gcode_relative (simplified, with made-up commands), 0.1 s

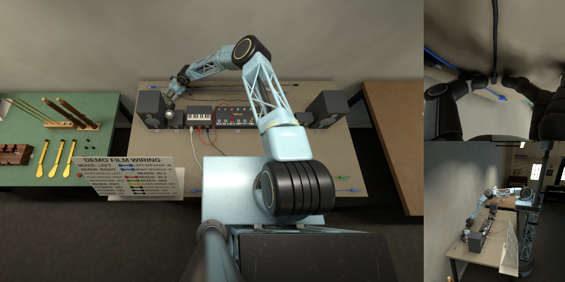R 788 472 6, 19 46 -87, -86 51 8, 22, tips 0 -23 156, 30 125 157, 0 23 160, -30 125 157. Base. Head 0 69. Camera -5 203 1113, 36 0 -93, 0 -100 0

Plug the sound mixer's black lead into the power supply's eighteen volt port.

G91 G1 X0.0 Y0.0 Z0.0 A0.1 B0.0 C0.0 S24.0
